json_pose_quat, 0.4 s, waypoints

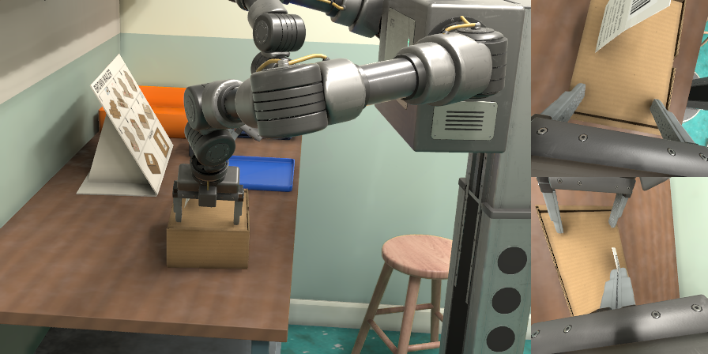R 489 8 184, 56 23 -79, 82 -4 57, 0. L 503 113 94, 0 -48 -88, -100 5 -3, 100. Base. Camera 521 1539 653, -8 -94 -32, -100 8 4
{"right": {"position": [0.489, 0.008, 0.184], "rotation": [0.129, 0.657, 0.681, 0.295], "gripper": 0.000}, "left": {"position": [0.503, 0.113, 0.094], "rotation": [0.169, 0.667, -0.703, 0.180], "gripper": 0.100}, "base": [0.000, 0.000, 0.000]}

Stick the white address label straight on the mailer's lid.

{"right": {"position": [0.467, 0.010, 0.142], "rotation": [0.117, 0.662, 0.682, 0.287]}, "left": {"position": [0.502, 0.113, 0.083], "rotation": [0.177, 0.669, -0.702, 0.167]}, "base": [0.000, 0.000, -0.001]}
